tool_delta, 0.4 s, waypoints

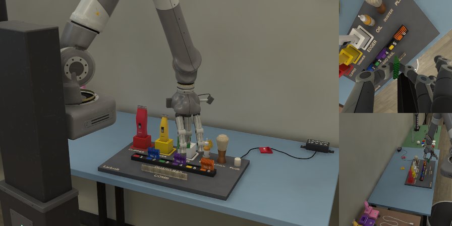R 51 576 1355, -2 100 2, 24 2 -97, 5, tips 0 -15 176, 30 106 171, 0 13 178, -30 106 171. Base. Camera 732, 0 33 94, 100 0 0

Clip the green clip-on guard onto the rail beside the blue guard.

R465414538502496569495t500505498i500500500m500492497r500500499 B500500500
